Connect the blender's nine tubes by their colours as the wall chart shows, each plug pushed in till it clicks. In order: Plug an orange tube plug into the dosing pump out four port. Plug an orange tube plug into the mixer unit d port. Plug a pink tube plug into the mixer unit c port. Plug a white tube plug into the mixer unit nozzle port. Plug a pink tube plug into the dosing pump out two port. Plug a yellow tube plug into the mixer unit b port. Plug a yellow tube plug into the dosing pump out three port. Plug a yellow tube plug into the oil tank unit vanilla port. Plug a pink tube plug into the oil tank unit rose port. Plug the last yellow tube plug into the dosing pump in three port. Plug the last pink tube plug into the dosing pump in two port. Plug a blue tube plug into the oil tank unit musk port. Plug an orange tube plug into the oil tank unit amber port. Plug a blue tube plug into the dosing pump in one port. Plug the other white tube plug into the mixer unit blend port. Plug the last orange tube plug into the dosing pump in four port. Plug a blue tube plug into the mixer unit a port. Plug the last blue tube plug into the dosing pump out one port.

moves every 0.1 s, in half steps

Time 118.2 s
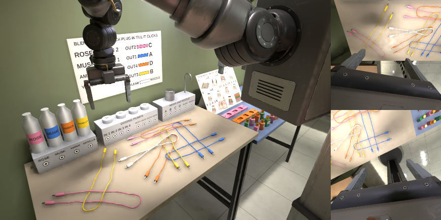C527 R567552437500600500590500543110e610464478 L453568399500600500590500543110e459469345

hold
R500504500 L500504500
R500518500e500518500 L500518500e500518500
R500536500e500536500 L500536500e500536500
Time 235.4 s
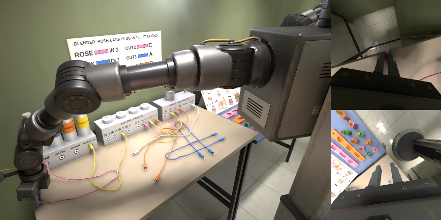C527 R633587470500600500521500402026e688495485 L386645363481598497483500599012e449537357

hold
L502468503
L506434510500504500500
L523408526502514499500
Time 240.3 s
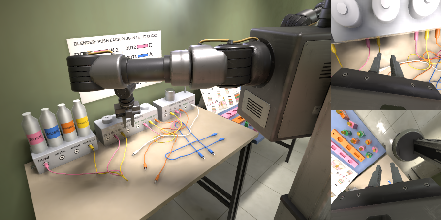C527 R633587470500600500521500402026e688495485 L455621450493598520595500531026e447535380

L639482514502574499500e502496534
L639492514502570499500e504496549
L640496511502566499500
L642500507502564499500
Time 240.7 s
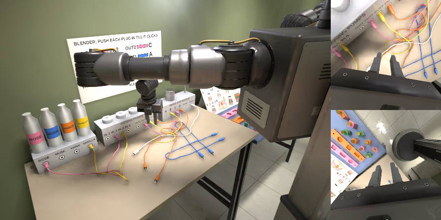C527 R633587470500600500521500402026e688495485 L486619453505597522597501476026e448535389

L644502506502562499500
L645504503501560497500
L643506500501558497500e534512606
L643508497502556496500e548512614
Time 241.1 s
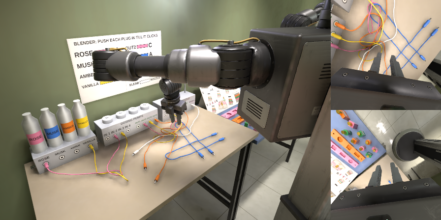C527 R633587470500600500521500402026e688495485 L512620453513597519582500442026e453537409

L640508495502552496500
L642510491501548497500
L639512490502540499500
L637518487501530497500
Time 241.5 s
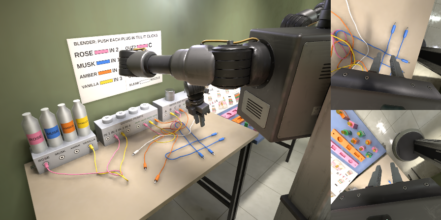C527 R633587470500600500521500402026e688495485 L545622451521597515555501417026e469542435

L628528488499518498500e617530612
L615536489e622514601
L579540492e595518564
L545540496e549530527
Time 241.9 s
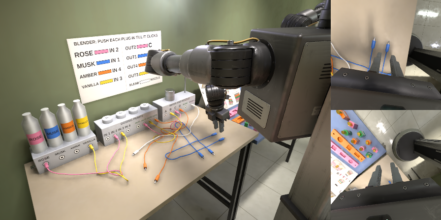C527 R634587470500600500521500402026e688495485 L565629449522597513551500414026e492547455

L515526498
L502510499
hold
hold
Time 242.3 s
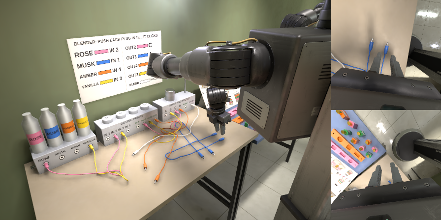C527 R633587470500600500521500402026e688495485 L566632449522597513551500414026e494550455

hold
hold
L505524504502500499500
L510546505
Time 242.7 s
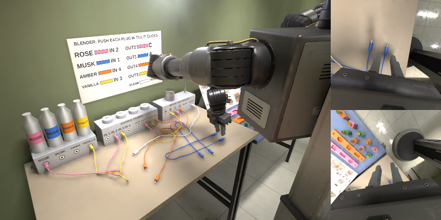C527 R633587470500600500521500402026e688495485 L567635450522597513551500414026e494552455

L513556506
L513548506
L509536504
L507522503
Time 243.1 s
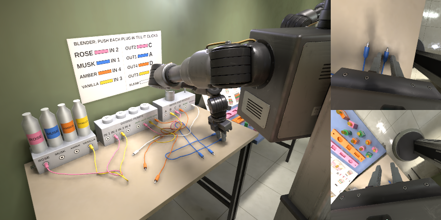C527 R633587470500600500521500402026e688495485 L570645451522597513551500414026e495561452

L501510502
hold
L500500500
L502500499500500500474
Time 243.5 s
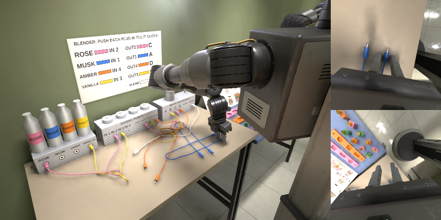C527 R633587470500600500521500402026e688495485 L570645451523596514551500414026e495562452

hold
L500500500
hold
hold
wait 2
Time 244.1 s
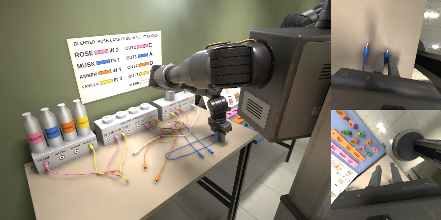C527 R633587470500600500521500402026e688495485 L570645451523596514551500414011e495562452

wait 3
L501498497
hold
hold
L500500500
hold
hold
